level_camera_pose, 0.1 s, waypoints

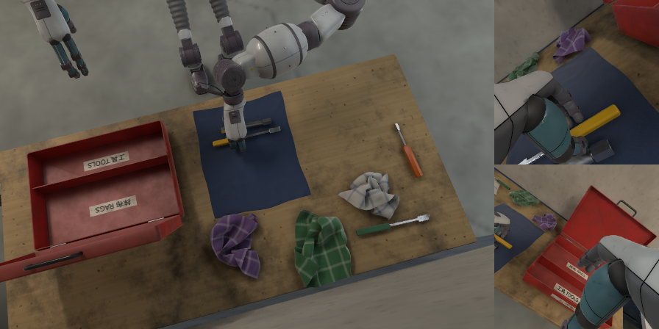R -498 849 595, 0 100 0, 31 0 -95, 119, tips 21 -14 152, 30 130 154, 6 130 155. L -85 1196 463, 0 100 0, -22 0 98, 25, tips 21 -32 153, 30 -78 155, 5 -78 155. Base. Camera 2020, -3 96 29, 100 4 0
R376712399500600500531500405119t500500500i500500500m500500500 L479799366500600500478500598025t500500500i500500500m500500500 B500500500

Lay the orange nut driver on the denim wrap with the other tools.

L479799366500600500478500598026t501500500
